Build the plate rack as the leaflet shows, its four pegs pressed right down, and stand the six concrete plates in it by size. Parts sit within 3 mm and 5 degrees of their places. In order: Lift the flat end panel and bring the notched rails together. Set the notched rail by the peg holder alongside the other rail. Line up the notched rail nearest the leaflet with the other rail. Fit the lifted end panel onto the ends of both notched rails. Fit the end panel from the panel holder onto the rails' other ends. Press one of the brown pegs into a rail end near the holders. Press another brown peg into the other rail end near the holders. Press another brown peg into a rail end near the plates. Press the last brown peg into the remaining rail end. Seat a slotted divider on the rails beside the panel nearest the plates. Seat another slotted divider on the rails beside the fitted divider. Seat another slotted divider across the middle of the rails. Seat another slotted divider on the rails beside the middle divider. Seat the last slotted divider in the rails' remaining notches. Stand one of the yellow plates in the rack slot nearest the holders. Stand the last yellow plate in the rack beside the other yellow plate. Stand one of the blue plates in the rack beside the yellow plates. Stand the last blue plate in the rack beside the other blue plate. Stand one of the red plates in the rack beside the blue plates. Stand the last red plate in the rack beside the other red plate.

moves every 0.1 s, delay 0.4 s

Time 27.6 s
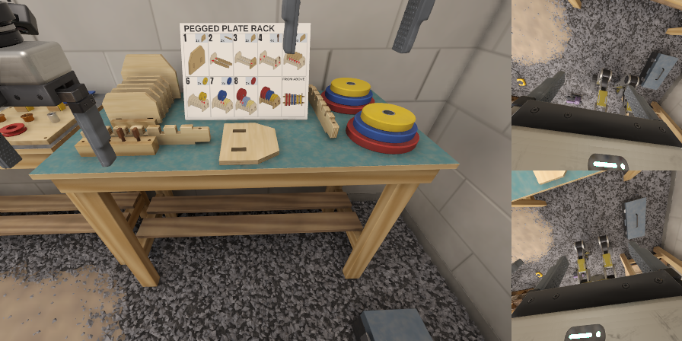C540 R522515316500600500600500504110e576474270 L436545305500600500600500503110e392484249 E498540

hold
R500498500 L500498500
R500494500e500494500 L500494500e500494500
R500489500e500487500 L500489500e500488500
R500483500e500482500 L500483500e500482500
R500478500e500480500 L500479500e500480500
R500474500e499479500 L500474500e501478499
R500476500e499479500 L500475500e501479499
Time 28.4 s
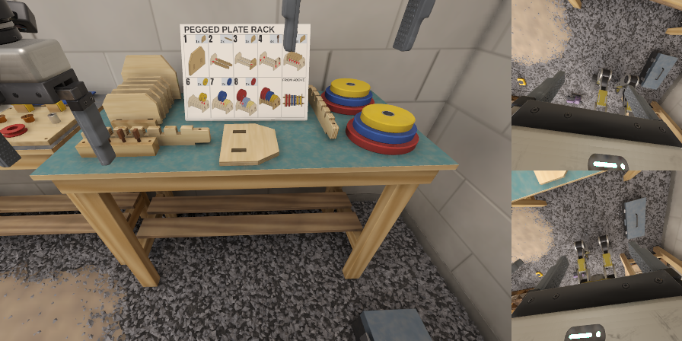C540 R522515316500600500600500504110e576473270 L436545305500600500600500503110e392484249 E498540

R500479500e499480500 L500478500e500480500
R500481500e500480500 L500482500e500481500
R500481500e500480500 L500482500e500480500
R500480500e500480500 L500480500e500480500
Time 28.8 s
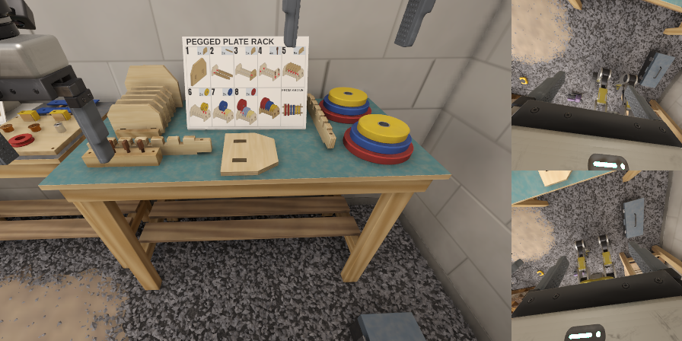C540 R522514316500600500600500504110e576474270 L436543305500600500600500503110e392484248 E498540

R500481500e500480500 L500480500e500480500
R500481500e500480500 L500480500e500480500
R500480500e500480500 L500480500e500480500
R500479500e500480500 L500480500e500480500
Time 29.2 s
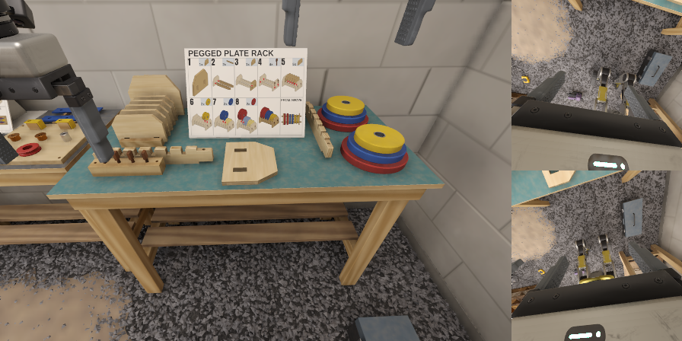C540 R522514316500600500600500504110e576473270 L436543305500600500600500503110e392483248 E498540

R500480500e500480500 L500480500e500480500
R500481500e501480500 L500481500e500480500
R500480500e500480500 L500480500e500480500
R500480500e500480500 L500481500e500480500
